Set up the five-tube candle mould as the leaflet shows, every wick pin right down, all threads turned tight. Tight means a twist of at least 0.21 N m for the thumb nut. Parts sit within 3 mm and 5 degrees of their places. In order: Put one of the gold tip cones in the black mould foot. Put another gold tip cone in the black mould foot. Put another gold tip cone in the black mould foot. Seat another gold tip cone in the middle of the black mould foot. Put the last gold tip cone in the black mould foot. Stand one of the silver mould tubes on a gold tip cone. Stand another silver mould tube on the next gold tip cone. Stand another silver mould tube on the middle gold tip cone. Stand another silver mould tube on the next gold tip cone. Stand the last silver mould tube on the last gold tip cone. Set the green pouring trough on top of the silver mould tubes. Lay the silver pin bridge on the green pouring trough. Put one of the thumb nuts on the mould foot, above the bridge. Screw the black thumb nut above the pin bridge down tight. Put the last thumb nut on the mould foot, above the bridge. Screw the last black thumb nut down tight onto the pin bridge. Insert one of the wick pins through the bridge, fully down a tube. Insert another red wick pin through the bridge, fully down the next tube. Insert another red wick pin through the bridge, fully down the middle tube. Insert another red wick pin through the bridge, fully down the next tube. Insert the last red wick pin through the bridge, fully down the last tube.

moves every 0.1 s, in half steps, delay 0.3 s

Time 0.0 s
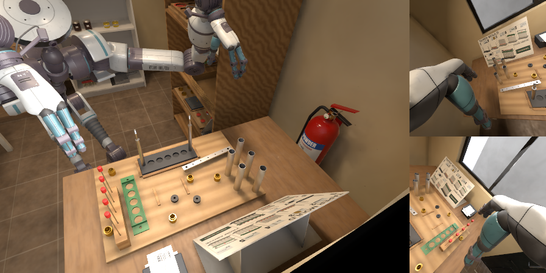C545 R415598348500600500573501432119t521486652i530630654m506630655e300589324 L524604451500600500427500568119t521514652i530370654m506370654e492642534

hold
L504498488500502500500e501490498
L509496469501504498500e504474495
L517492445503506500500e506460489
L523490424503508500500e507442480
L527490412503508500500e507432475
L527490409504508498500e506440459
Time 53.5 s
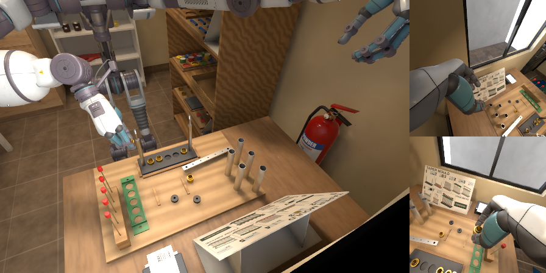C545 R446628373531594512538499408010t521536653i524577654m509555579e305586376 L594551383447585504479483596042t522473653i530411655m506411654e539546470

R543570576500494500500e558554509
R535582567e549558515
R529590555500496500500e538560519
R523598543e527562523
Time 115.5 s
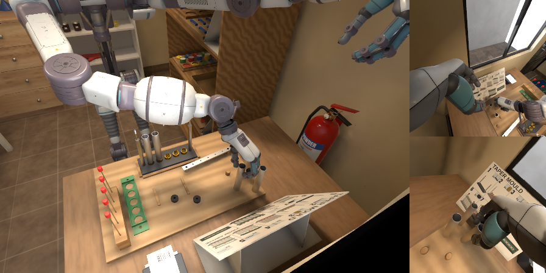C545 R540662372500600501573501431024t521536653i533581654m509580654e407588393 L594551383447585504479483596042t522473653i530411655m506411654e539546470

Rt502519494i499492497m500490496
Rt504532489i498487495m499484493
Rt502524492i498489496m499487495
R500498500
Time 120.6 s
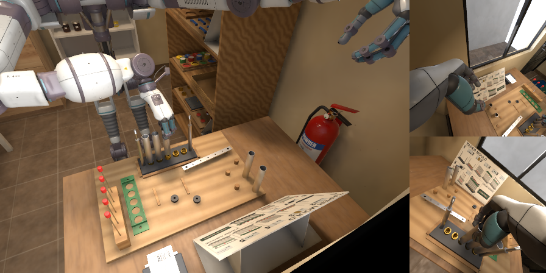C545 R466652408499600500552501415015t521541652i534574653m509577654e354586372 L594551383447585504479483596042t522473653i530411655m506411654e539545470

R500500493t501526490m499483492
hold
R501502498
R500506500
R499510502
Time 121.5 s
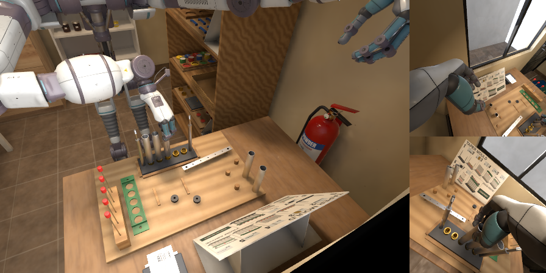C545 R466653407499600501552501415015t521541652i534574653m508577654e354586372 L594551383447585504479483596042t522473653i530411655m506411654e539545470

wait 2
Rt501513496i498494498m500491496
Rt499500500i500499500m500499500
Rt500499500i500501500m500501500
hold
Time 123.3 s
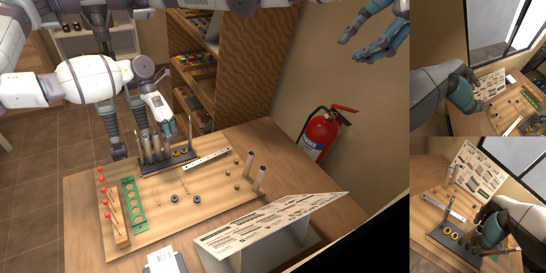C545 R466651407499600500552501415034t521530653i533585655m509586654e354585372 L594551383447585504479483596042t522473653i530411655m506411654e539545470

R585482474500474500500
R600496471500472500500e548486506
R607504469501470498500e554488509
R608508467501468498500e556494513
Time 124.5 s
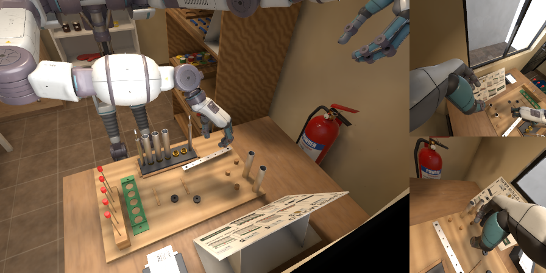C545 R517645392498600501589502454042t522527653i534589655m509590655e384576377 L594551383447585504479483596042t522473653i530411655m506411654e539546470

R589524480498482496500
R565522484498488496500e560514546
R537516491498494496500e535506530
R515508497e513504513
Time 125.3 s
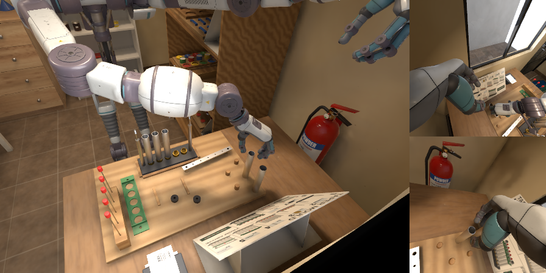C545 R550652384499600501597501476042t522527653i534589655m509590655e412581395 L594551383447585504479483596042t522473653i530411655m506411654e539545470

hold
R502502501
hold
R502500501
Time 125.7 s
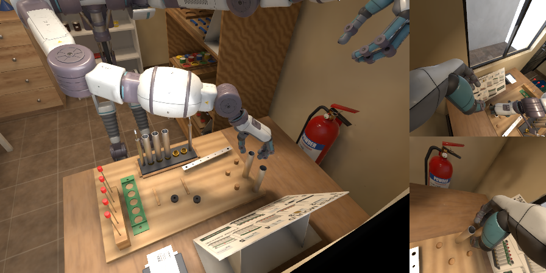C545 R550653384500600501597500476042t522527653i534589655m509590655e412582395 L594551383447585504479483596042t522473653i530411655m506411654e539545470

hold
hold
R501508511502498501500
R501518521
R503528520
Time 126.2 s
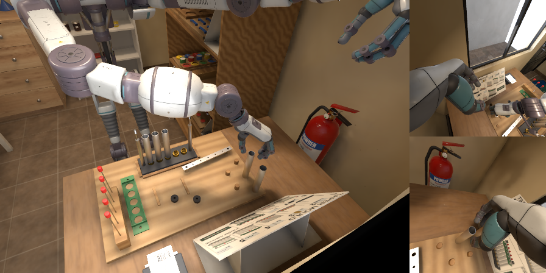C545 R550653384500600501597500476042t522527653i534589655m509590655e412582395 L594551383447585504479483596042t522473653i530411655m506411654e539545470

R502530507t500502500i500499500m500498500
R500532500t500505500i500495500m500495500
R498530499t500508500i500492500m500491500
R498520499t500510500i500490500m500490500
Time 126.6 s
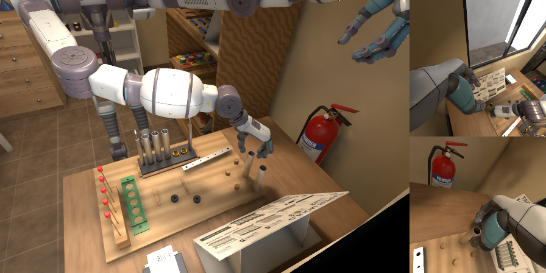C545 R550656388500600501597501477042t522527653i534589655m509590655e413584396 L594551383447585504479483596042t522473653i530411655m506411654e539545470

Rt500507500m500497500
Rt500508498i500496499m500496498
Rt501519494i499491497m499490496
Rt502524492i498489496m499487495
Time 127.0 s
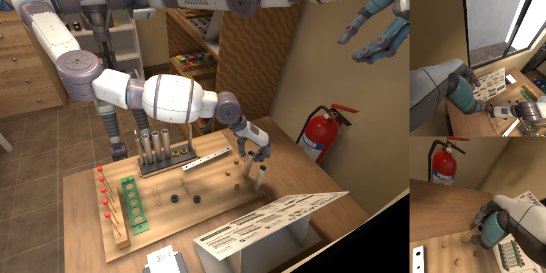C545 R550662388500600502597501477026t522534653i534581655m509581655e413587397 L594551383447585504479482596042t522473653i530411655m506411654e539545470

R500500500i498489496
Rt502523492i498489496m500487495
Rt502523492i498488497m500486495
Rt502524491
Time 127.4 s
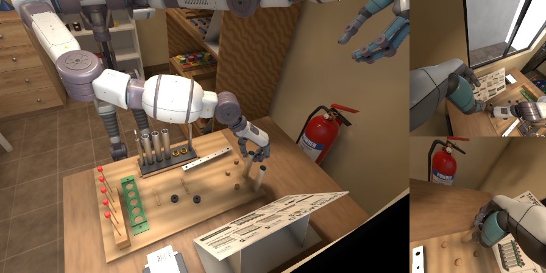C545 R550662388500600502597501477016t522541652i534576654m508579654e413587397 L594551383447585504479483596042t522473653i530411655m506411654e539545470

Rt502525490i498488496m499486494
Rt502526490m499485494
hold
hold
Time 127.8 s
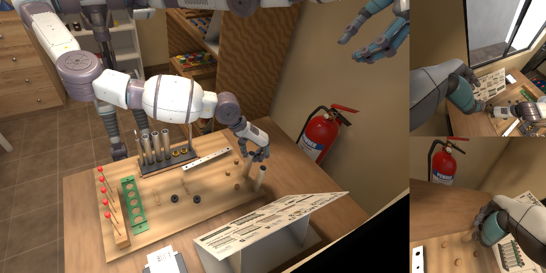C545 R550662388500600501597501477016t522541652i533575654m509578654e413587397 L594551383447585504479483596042t522473653i530411655m506411654e539545470

hold
Rt502527490i498487496
R498498499
hold
Ri498487495
hold
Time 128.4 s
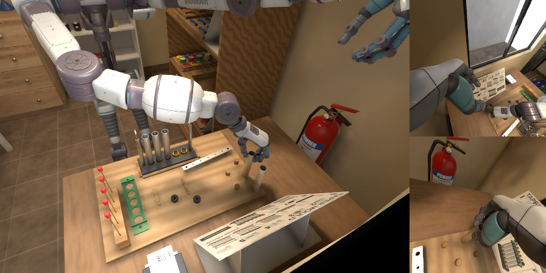C545 R550662388500600501597501477015t522541652i533575654m508578654e413587397 L594551383447585504479483596042t522473653i530411655m506411654e539545470

hold
R499480502
R497460500e494472485
R490448500500504500500
R476452505500508500500
R450452509500512500500t501526490i498488496
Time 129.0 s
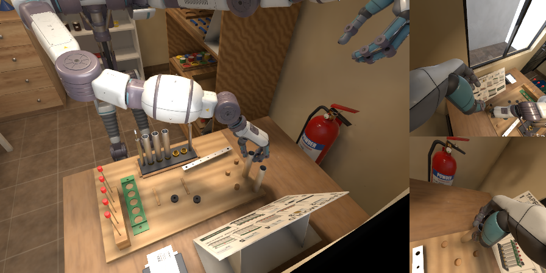C545 R550661388500600502597501477015t522541652i534575654m508578654e412587397 L594551383447585504479483596042t522473653i530411655m506411654e539545470

R423454509502516501500
R404460510502520501500e415468443
R396468514502524501500e413470449
R393474514502528501500e416478456
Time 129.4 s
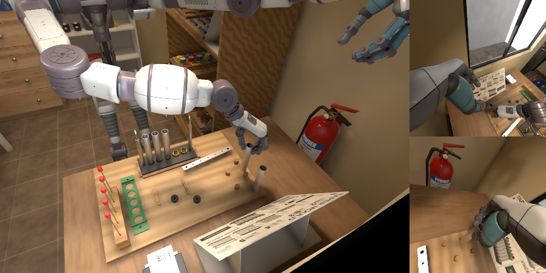C545 R545650389500600501596500472015t522541652i534575654m508578654e406580390 L594551383447585504479483596042t522473653i530411655m506411654e539546470

R392484516500530503500e420490464
R393494518500534503500e428498470
R394500520500536503500e433500476
R395506523502538504500e441504482
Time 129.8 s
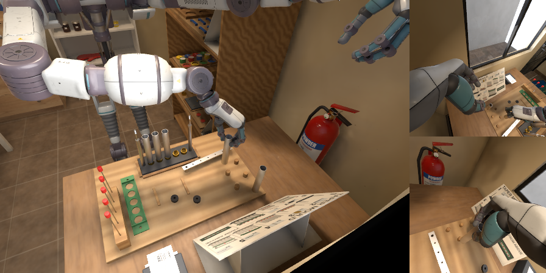C545 R523643391501600501590500456015t522541652i534575654m508578654e387574379 L594551383447585504479483596042t522473653i530411655m506411654e539545470

R394510527502538504500t502525491i498489496e447508487
R398516531500538503500e454514490
R406520531500536503500e464520495
R428520525501528506500e477518497
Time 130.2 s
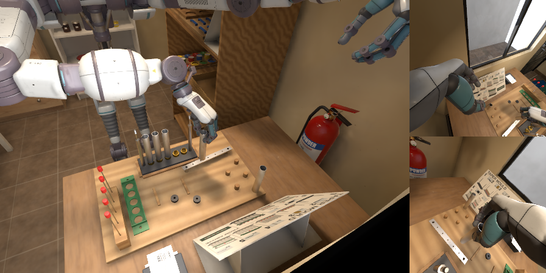C545 R501642395501600501575500434015t521541652i534575654m508578654e372575373 L594551383447585504479483596042t522473653i530411655m506411654e539545470

R452518516501520506500e490514500
R477514507
R493508502500504503500
hold
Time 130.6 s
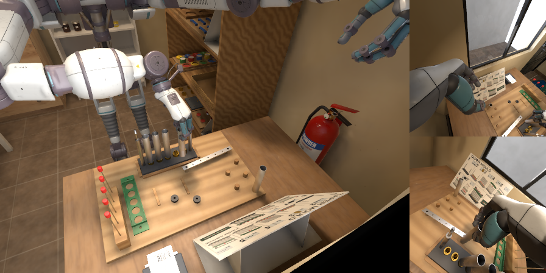C545 R481645401501600501557500418015t522541652i534575654m508578654e363579372 L594551383447585504479483596042t522473653i530411655m506411654e539545470

hold
R494500518499500502500
R489502534496500502500
R486508545
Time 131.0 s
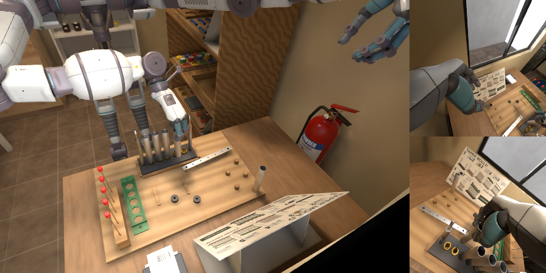C545 R478647402500600501552501415015t522541652i534575654m508578654e362580372 L594551383447585504479483596042t522473653i530411655m506411654e539546470

R487514543497500500500e514508505
R490522530497500500500
R494522518
R497516508
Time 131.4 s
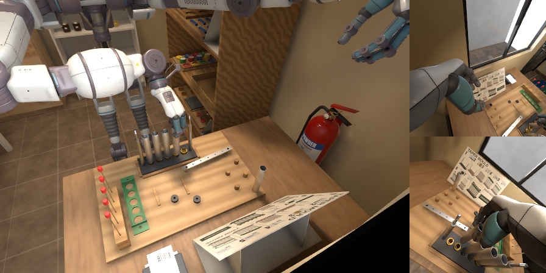C545 R476648408499600499552500415015t522541652i534575654m508578654e364582372 L594551383447585504479483596042t522473653i530411655m506411654e539545470

hold
hold
R500500500
hold
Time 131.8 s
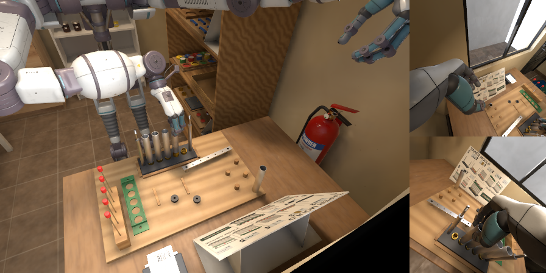C545 R475652413499600498552499415015t522541652i534575654m508578654e366584373 L594551383447585504479482596042t522473653i530411655m506411654e539545470

R500502500
R501504498
R501506498
R500508500
R500510500
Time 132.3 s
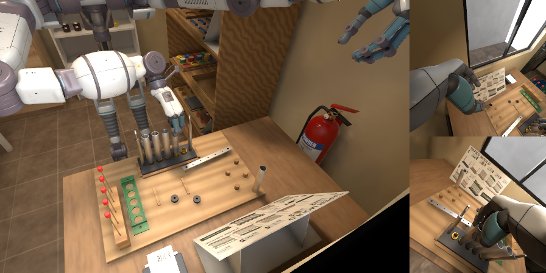C545 R475652413499600498552499415015t522541652i534575654m508578654e366584373 L594551383447585504479483596042t522473653i530411655m506411654e539545470

R500510500
R500506500
hold
hold
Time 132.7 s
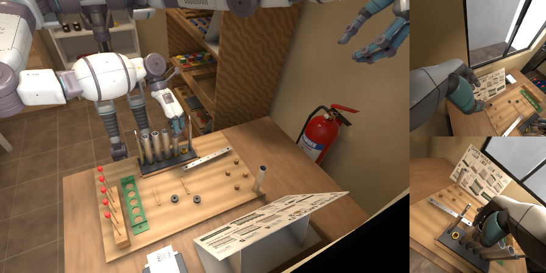C545 R475654412499600498552499415015t522541652i534575654m508578654e366585374 L594551383447585504479483596042t522473653i530411655m506411654e539545470

Rt501513496i499494498m500492497
Rt500501500i500499500m500499500
Rt500499500i500501500m500501500
hold
Rt500500499i500501500m500501500
Ri500501500m500501500
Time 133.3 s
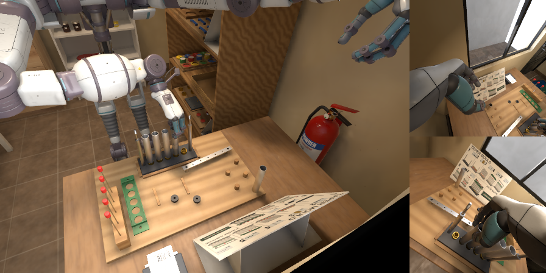C545 R475655412499600498552499415017t522539653i534575654m508579655e366586374 L594551383447585504479483596042t522473653i530411655m506411654e539545470

Rt500495500i500506500m500505500
Rt500492501i499509500m500507500
hold
Rt500496501m501501500
R500490500i500501501
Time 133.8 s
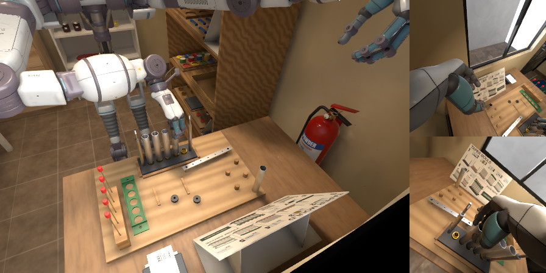C545 R475655412499600498552499415025t521536652i534580654m508583655e366586374 L594551383447585504479483596042t522473653i530411655m506411654e539545470

R500472500e504480495
R504456498500498500500t500497500i500503500m500503500e503470492
R509452494500494500500t500496500m500504500e502468494
R528458483500492500500e508470496
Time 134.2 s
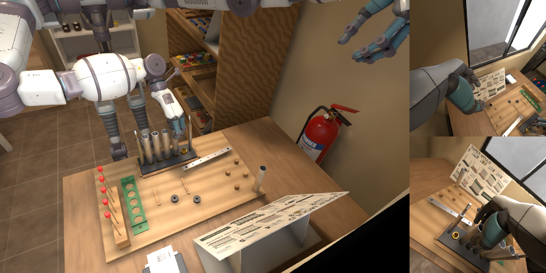C545 R475653413499600498552499415035t521530653i533586655m509586655e366586374 L594551383447585504479483596042t522473653i530411655m506411654e539545470

R553464467500490500500e520472500
R574476456502490501500e532480504
R587484448503490500500e540486508
R593492445501492498500e544490511
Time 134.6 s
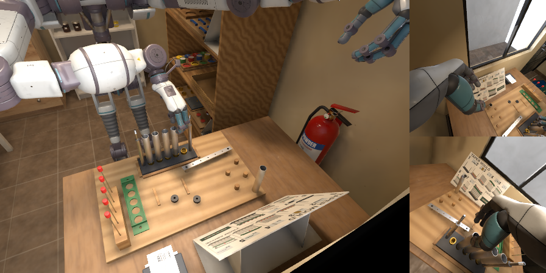C545 R479644410499600498556499417041t521527653i533589654m509589655e366579372 L594551383447585504479483596042t522473653i530411655m506411654e539545470

R593496445501492498500e547494514
R591496447500490497500e549494518
R591496447500488497500e551498519
R593500448500488497500e554500521
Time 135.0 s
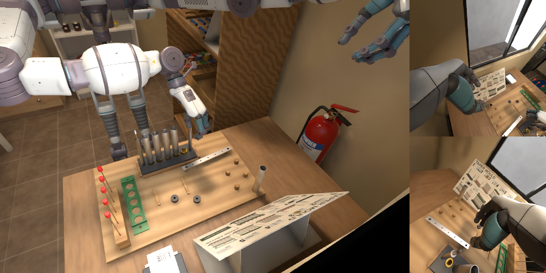C545 R497641399498600499561501421042t521527653i533589654m509589655e375575374 L594551383447585504479482596042t522473653i530411655m506411654e539546470

R595510449500488497500e559506525
R595518449500488497500e562510530
R595522452500488497500e565514537
R594524453500488497500e570516544
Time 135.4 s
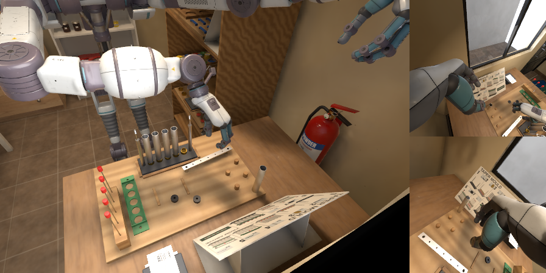C545 R517641388498600500568501427042t521527653i533589654m509589655e387574378 L594551383447585504479483596042t522473653i530411655m506411654e539546470

R592528455500490497500e577518551
R591530457498490496500e581520559
R588530457498488496500e583520569
R576528463498488496500e576518568
